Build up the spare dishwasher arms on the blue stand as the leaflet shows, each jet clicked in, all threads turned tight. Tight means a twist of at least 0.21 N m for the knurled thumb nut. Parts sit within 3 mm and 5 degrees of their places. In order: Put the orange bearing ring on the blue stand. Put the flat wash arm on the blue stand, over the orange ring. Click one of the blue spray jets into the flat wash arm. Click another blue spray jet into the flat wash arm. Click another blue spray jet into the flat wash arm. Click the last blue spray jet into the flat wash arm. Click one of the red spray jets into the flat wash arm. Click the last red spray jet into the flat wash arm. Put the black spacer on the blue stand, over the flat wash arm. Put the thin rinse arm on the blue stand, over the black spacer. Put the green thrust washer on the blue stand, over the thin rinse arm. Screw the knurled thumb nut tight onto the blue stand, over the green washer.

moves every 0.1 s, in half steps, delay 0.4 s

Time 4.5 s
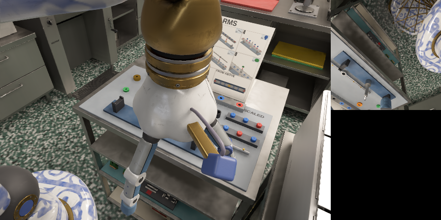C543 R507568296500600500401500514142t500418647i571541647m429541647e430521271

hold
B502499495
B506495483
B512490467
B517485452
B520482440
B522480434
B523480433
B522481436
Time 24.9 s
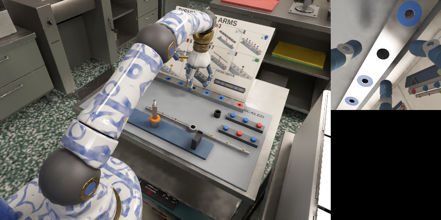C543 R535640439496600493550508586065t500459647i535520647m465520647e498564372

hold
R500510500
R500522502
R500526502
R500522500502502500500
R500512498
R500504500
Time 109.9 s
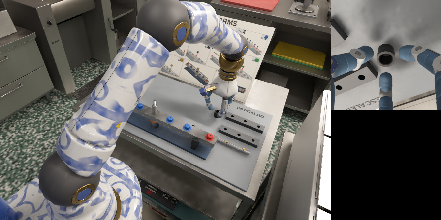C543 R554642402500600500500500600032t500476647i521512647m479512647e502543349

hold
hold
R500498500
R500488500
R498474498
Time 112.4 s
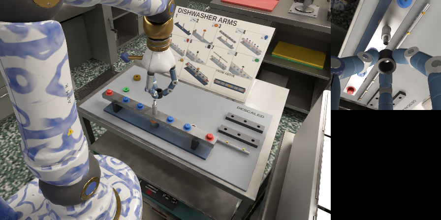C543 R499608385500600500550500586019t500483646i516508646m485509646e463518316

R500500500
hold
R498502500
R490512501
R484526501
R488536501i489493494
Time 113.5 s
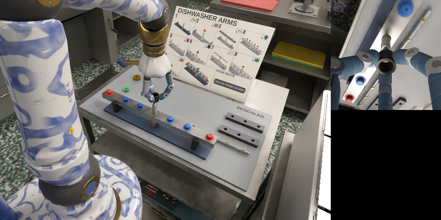C543 R496614385500600500550500586019t500483646i515509646m484508646e464518317

R502538500
R500528500
R500514500
hold
R500502500
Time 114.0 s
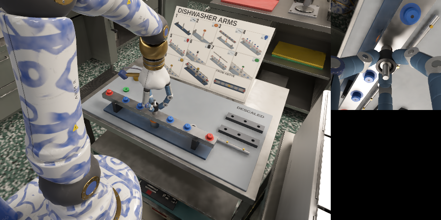C543 R496624385500600500550500586019t500483646i515509646m484508646e466519321

hold
Rt500507497i492495496m509494496
R500500500t500503499i497498499m503498499
Rt500499500i501500500m499500500
Rt500499500i501501500m499501500
R500494500t500498500i501501500m499501500
R504468500500498500500t500498500i502501500m498501500
R512440499500490500500t500494500i505503500m495503500
R538434497496464502500t500494500i505503500
R566446496493436507500m496503500
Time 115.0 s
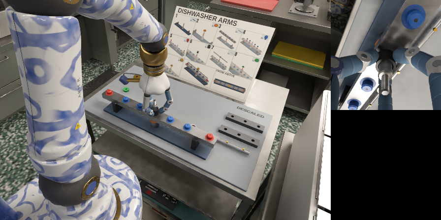C543 R496627385500600500550500586022t500481646i517509646m483509646e467519323

R586482498491422509500
R594516496491418509500i501501500
R590546496493422509500
R582564497495432510500
R566580496497444508500
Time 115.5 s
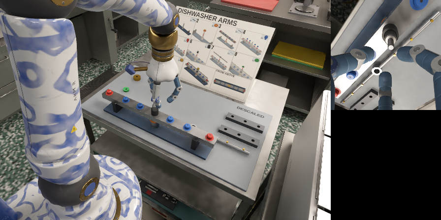C543 R503614384498600498526503597034t500474646i522512646m478512646e467519321

R548588498499458506500
R526576500498476502500
R512556499
R502532500
R500514500
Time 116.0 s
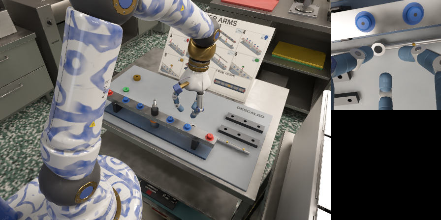C543 R526627383493599489460507591036t500474646i523513646m477513646e483526335

hold
hold
R500500500
hold
hold
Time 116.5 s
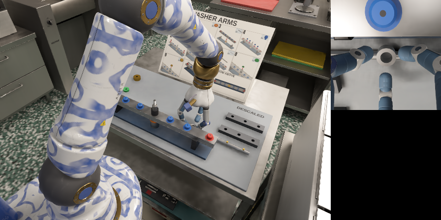C543 R530640383493599488451507587036t500474646i523513646m477513646e490531341

hold
R500508500
R500518500
R498520502
R498518502
R500512500
hold
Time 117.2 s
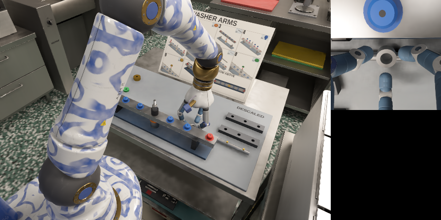C543 R530642383493599488451507587036t500474646i523513646m477513646e490531341

hold
hold
Rt500504500i496498500m504498500
Rm508495500
Rt500504500i496498500
Rt500505500i496498500m503498500
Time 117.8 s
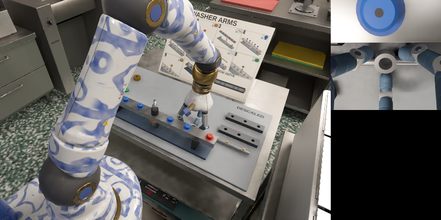C543 R529645383493599488451507587036t500474646i523513646m477513646e491532342

Ri496497500m498501500
Rt500505500i495497500
Rt500503498i496498498m505497498
Rt500506497i492496496m511493496
Rt500509495i488494493m516490493
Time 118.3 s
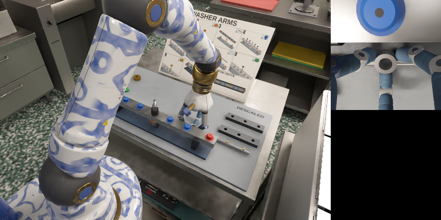C543 R530645383493599488451507587027t500478647i519511647m482511647e491532342

Rm515491493
R498494500t500506497i492498496m510494495
R498482500m510494496
R496468500
R490458499t500506498
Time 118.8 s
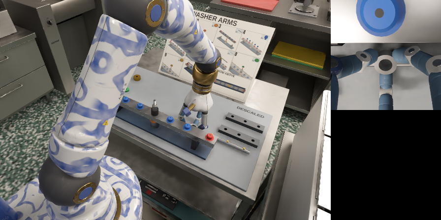C543 R530645383493599488451507587022t500481646i517508646m482510646e491532343

R476444502i492497497m511493495
R458432506t500507497i491496496m513492493
R444426505t500508496i490495495m514491492
R438426505t500509496i489495495m515490492
R434428508
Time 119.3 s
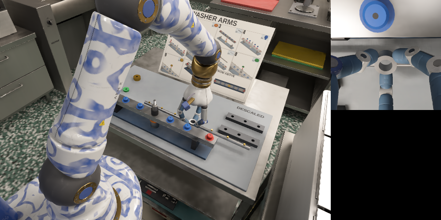C543 R528638383493599488451507587023t500481646i516508645m482511647e489530340

R432430508
R432436508500498502500
R432444508
R444462507
R466488505
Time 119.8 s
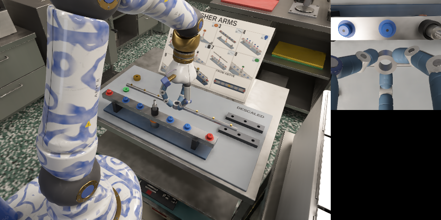C543 R512618385494599488451507587022t500481646i517508645m482510646e476523331

R484504503
R494504501
R496500500
R498500500
hold
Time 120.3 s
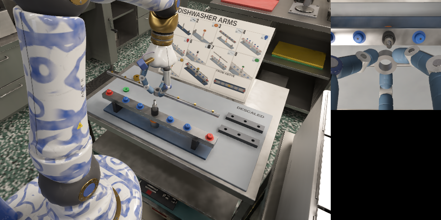C543 R498608387493599488450507586022t500481646i517508645m482510646e469520324

hold
hold
R493512493502502500500i489497496m514490492
R489526485
R491534489
R498540496
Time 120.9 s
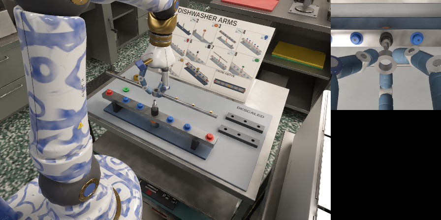C543 R497609387493599488450507586022t500481646i517508645m482510646e468520325

R500534500
R500526500
R500522500
R500522500
R500514500m515490491
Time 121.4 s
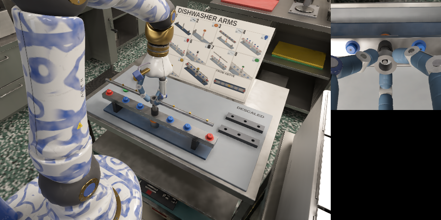C543 R496616385493599489451506587022t500481646i516508646m482510646e468520325

hold
hold
Rt500505498i492498497m512491494
Rt500491504i507507504m496501503
Rt500469508i531520507m473515507
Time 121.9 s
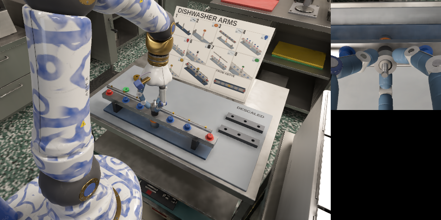C543 R495622385493599489451506587022t500481646i516508646m482510646e470520327

Rt500447503i545528503m457525503
Rt500454499i538522499m455527498
Rt500471495i530517494m468519494
R500500500t500484495
hold
hold
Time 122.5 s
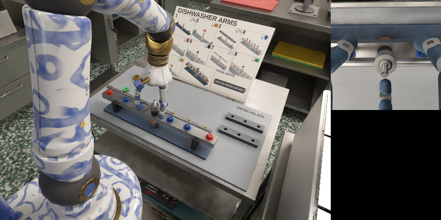C543 R496623385493599489451506587097t500441653i549528653m453527653e470520327

Rt500497499
R500496500t500505500i498499499m502499499
R500482500t500514500i493496499m507496499
R498466504500502500500t500513500i491494499m510495500
R491460511500504500500t500510500i491495500m510494500
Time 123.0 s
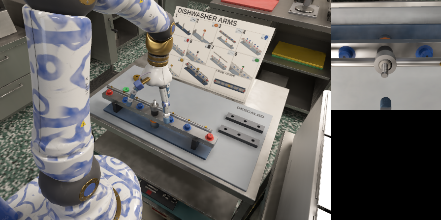C543 R495623385493599489451506587142t500418647i571541647m429541647e470520327

R486460521502508498500t500506500i490494500m510494500
R479470532502512498500i490494500m510494500
R475480538502514498500t500504500i490494500m510494500
R474490542504514500500t500505500i490494500m510494500
R472498545504512500500t500507500i490494500m510494500
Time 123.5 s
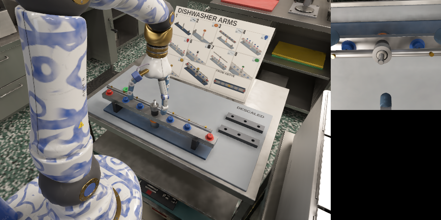C543 R494616387493599489453506588121t500433647i560535647m440534647e469520325

R472504545504512498500t500508500i490494500m510494500
R472508545504512498500t500508500i490494497m511494497
R472510543504512498500t500508500i490494493m511494493
R472512543504512498500t500508500i490494490m510494489
R472516543504512498500t500508500i489494489m510494489
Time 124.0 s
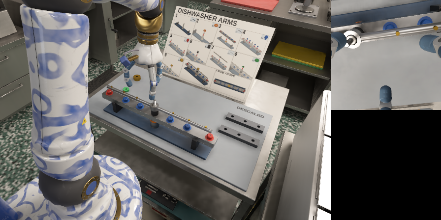C543 R487612398494600492464505593092t500441647i545526647m455525647e468521329

R473518540502512498500t500511494i490495492m509495492
R475520540502512498500t500512490i497498496m503499497
R475520540504510500500t500512488i498499499m502499499
R473522540504510500500t500512491i498499500m502499500
R473524538504510498500t500507499i497498499m503498499
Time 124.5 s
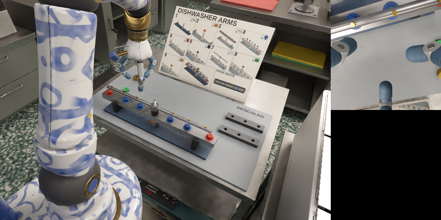C543 R480616410496600495475504597058t500454647i528516635m472516635e469523336

R475526538504510498500t500499503i494496497m506496497
R477528536504510498500t500495502i499500500m501500500
R477530536502512498500t500500496
R479532534502512498500t500504495
R479536534504510498500t500505497
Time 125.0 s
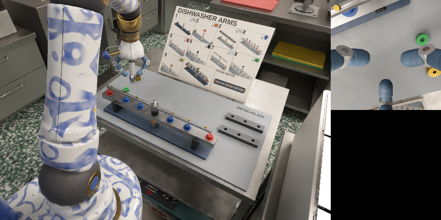C543 R473622421497600498485502599039t500471635i523513633m477513633e469527346

R481536532504508498500i501500500m499500500
R480538528502508498500t500502500
R482542524502508498500
R488546521
R491546515502502500500
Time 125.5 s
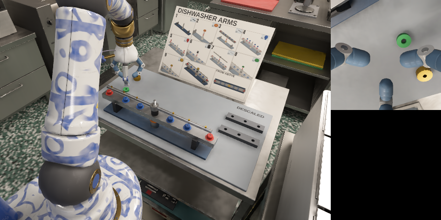C543 R467631430499600499496501600038t500472633i523514633m477514633e467533356

R495538508
R498526502
R500516500
R500508500
hold
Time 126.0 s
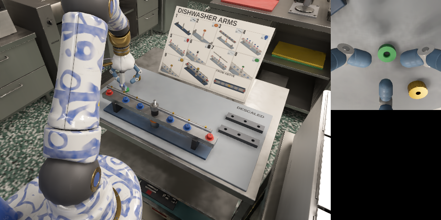C543 R463643436500600500500500600038t500473633i523513633m477513633e465539364

R500500500
hold
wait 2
R500514498
R500526498
R500520500
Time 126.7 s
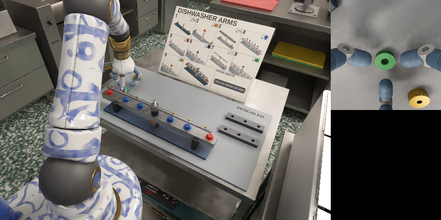C543 R463646436500600500500500600038t500473633i523513633m477513633e465541366

hold
hold
Rt500505500i495498500m505497500
Rt500511500i491495500m509495500
Rt500501499i498499499m502499499
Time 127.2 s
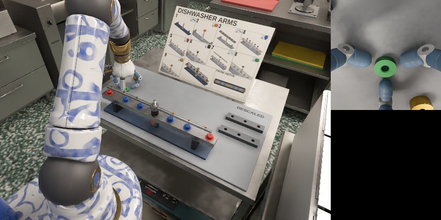C543 R463650436500600501501499600037t500473632i523513632m477513632e465542367

Rt500502498i496497497m505498497
R500500500t500502498i496497497m505498497
R500496500m505497498
R500492500
R500488500t500502500
R500480498i497499499
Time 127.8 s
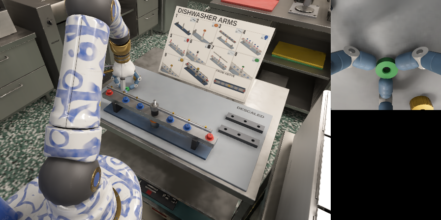C543 R463650436500600500501500600026t500478631i518510631m482510631e465542367

R502472496
R511460483500504500500
R527448462498514500500
R541442444500520500500t500502499
R546442432500522500500m503499499
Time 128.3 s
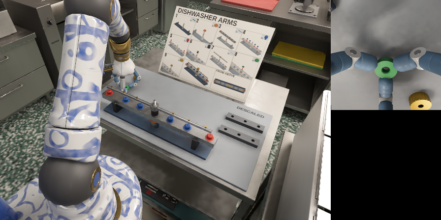C543 R463647436500600501500499600021t500481631i516509630m484509631e465541366

R550444425498522500500
R554446425498522500500
R554450425498522500500
R553452423498522500500
R555452421498522500500
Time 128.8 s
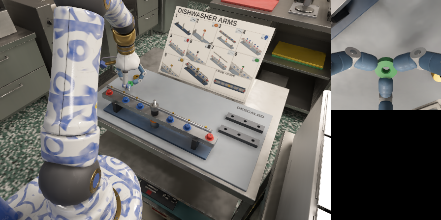C543 R470634425500600501513499599021t500481631i516509631m484509631e467531353

R555454421498522500500
R555460421498524500500
R553464421498526500500
R544476434498520500500
R529496459498510500500
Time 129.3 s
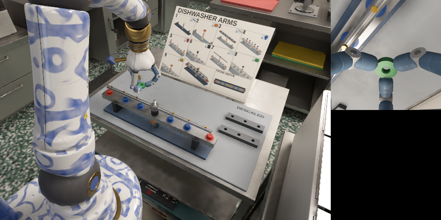C543 R485620404500600501533499594021t500481631i516509631m484509631e466521332

R516506480498504500500
R509506491
R504502496i497499499
R502502498
hold
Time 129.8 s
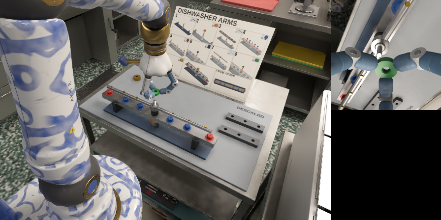C543 R497613386500600501549499587021t500481631i516509631m484509631e464518318

hold
hold
R490510499
R484522497
R488522499
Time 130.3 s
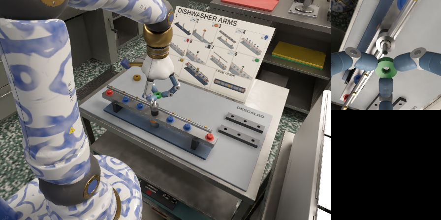C543 R498614385500600500550500587021t500481631i516509631m484509631e464518318

R496518500
R500518498
R500520498
R500520500
R500520502
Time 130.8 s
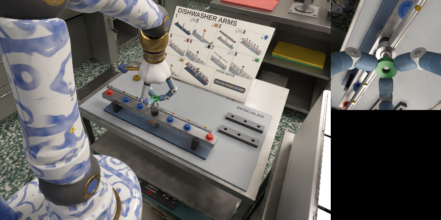C543 R496618385500600500550500587021t500481631i516509631m484509631e464518318

R500512500
hold
hold
Rt500499501i499500501m501500501
Rt500490508i511506511m489507511
